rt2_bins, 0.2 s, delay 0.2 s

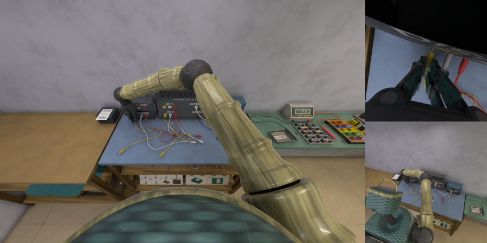R 762 349 52, 12 0 -99, 0 -100 0, 11. Base. Head 0 46. Camera 130 0 678, 70 0 -72, 0 -100 0

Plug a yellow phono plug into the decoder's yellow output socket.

0 136 128 128 128 126 128 255 128 128 128 128 128
